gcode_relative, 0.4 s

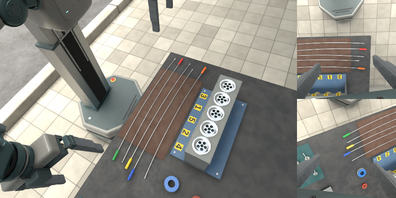R 482 -556 255, 14 26 -96, 56 78 29, 128. L 522 -2 333, 0 0 -100, 0 100 0, 128. Camera 759 -569 755, -30 45 -84, 91 39 -12

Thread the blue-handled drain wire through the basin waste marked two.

T1 G91 G1 X11.7 Y35.4 Z-70.3 A14.4 B4.9 C-17.9 S128.0
